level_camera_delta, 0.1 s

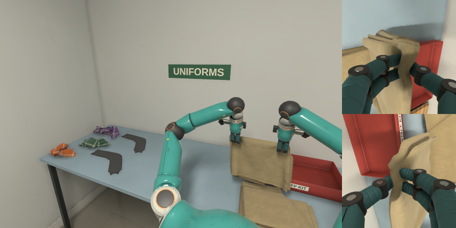R 499 430 767, 24 89 39, -46 46 -76, 4, tips 0 -13 146, 12 8 145, -12 9 146. L 326 435 867, 23 89 40, 46 -46 76, 5, tips 0 19 145, 12 -3 146, -12 -3 146. Base. Camera 735, -1 32 95, 100 3 0

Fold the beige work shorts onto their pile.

R500500500500500500496t500519491i500488495m500486494 L500500500500500500495t500483493i500512494m500512494 B489466515
